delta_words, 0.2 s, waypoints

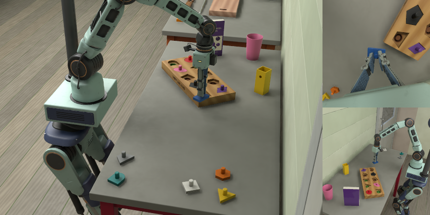R 172 931 1681, 0 100 -1, 42 1 91, 14. Base. Camera 1949, 0 52 86, 100 -1 0

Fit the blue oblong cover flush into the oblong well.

R right 16 away 111 tipaway 1 cw 10 close 3 B501500500
